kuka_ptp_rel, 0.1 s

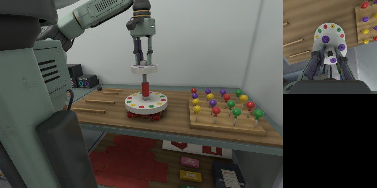R joints -31 118 60 99 55 111 124, 579 -189 249, 0 0 -100, -44 -90 0, 32. Torso joints 607. Base. Camera 6 -255 335, 92 14 -38, 12 -99 -6

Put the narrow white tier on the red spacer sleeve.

PTP_REL {A1 -0.12, A2 -0.24, A3 0.11, A4 0.34, A5 0.15, A6 -0.18, A7 -0.04}
GRIP(19.9)
